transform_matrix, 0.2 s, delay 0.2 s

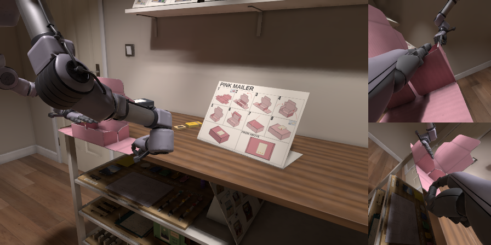R 328 -341 807, 34 30 -89, 32 86 41, 0, tips 33 78 94, 26 110 122, 5 41 64, -11 37 59, -27 36 54. L 389 102 803, -11 -55 -83, -12 84 -54, 30, tips 57 -103 75, 30 -144 97, 5 -153 103, -20 -144 97, -45 -123 84. Base. Camera -315 -928 1217, 81 51 -29, 54 -84 2
right matrix: -0.886 0.317 0.337 0.328 0.421 0.856 0.301 -0.341 -0.193 0.409 -0.892 0.807; gripper: 0.000; thumb: 0.033 0.078 0.094; index: 0.026 0.110 0.122; middle: 0.005 0.041 0.064; ring: -0.011 0.037 0.059; little: -0.027 0.036 0.054
left matrix: -0.986 -0.124 -0.109 0.389 -0.044 0.835 -0.548 0.102 0.159 -0.536 -0.829 0.803; gripper: 0.030; thumb: 0.057 -0.103 0.075; index: 0.030 -0.144 0.097; middle: 0.005 -0.153 0.103; ring: -0.020 -0.144 0.097; little: -0.045 -0.123 0.084
base: 0.000 0.000 0.000

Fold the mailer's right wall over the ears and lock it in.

right matrix: -0.886 0.318 0.336 0.327 0.421 0.856 0.301 -0.342 -0.192 0.408 -0.892 0.804; index: 0.027 0.111 0.121
left matrix: -0.984 -0.131 -0.119 0.383 -0.044 0.834 -0.549 0.102 0.171 -0.535 -0.827 0.797; gripper: 0.031; thumb: 0.058 -0.103 0.075; middle: 0.005 -0.154 0.102; little: -0.044 -0.122 0.086
